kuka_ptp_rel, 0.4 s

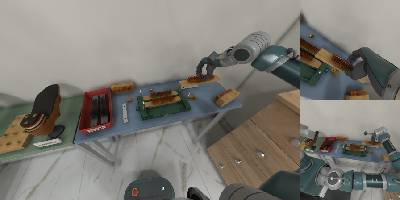R joints 110 79 -96 110 78 -64 27, 541 -331 989, 10 -2 -99, 99 11 10, 23, tips 15 28 124, 24 66 125, 6 66 125, -10 42 56, -22 41 51. Torso joints 580. Base. Camera 130 -14 1299, 66 -7 -75, -11 -99 0

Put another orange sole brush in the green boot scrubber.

PTP_REL {A1 2.15, A2 -5.28, A3 -0.36, A4 16.12, A5 -9.28, A6 -5.13, A7 21.77}
GRIP(8.2)
SET_torso({t1 0.9})
